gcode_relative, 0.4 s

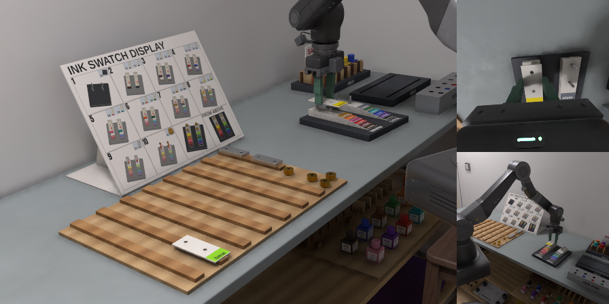R 663 -55 70, 0 0 -100, 30 -96 0, 39. Base. Camera -626 911 566, 82 -43 -37, -48 -88 -4

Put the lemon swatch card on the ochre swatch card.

G91 G1 X-0.4 Y-0.3 Z-12.4 A0.0 B0.0 C0.0 S0.2
